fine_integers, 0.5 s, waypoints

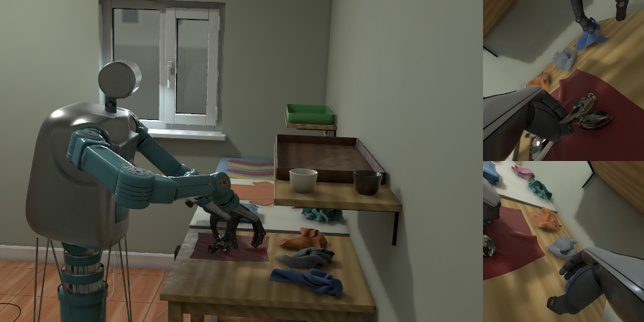R 569 -209 92, 0 0 -100, 91 41 0, 47, tips 15 16 125, 21 78 126, 4 78 125. L 484 -8 30, 0 0 -100, -100 -3 0, 2, tips 15 -38 125, 21 -53 125, 4 -56 125. Base. Camera 613 -1930 710, -4 98 -21, 100 4 4
56935,-20949,9249,17088,26316,44,4678,1504,1587,12467,2087,7753,12568,406,7777,12547,48355,-766,2976,-22498,21865,-8,198,1495,-3755,12484,2119,-5270,12523,385,-5638,12524,0,0,0

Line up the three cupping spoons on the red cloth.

56932,-20945,9255,17087,26316,45,4686,1524,1560,12475,2082,7746,12571,409,7823,12553,48360,-1139,2588,-22444,21915,-6,61,1521,-3901,12439,2106,-5213,12482,394,-5582,12494,-1,-27,-3
